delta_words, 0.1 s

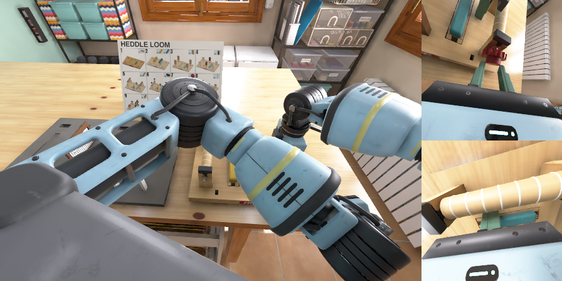R 221 437 360, 0 100 0, -6 0 -100, 0. L 255 399 205, 31 67 68, 92 -38 -6, 29. Base. Head 24 45. Camera 473, 0 70 71, 100 0 0

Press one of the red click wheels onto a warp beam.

R down 18 tipnear 1 open 1 L right 1 up 1 away 15 tipaway 1 ccw 1 close 29 B500500500
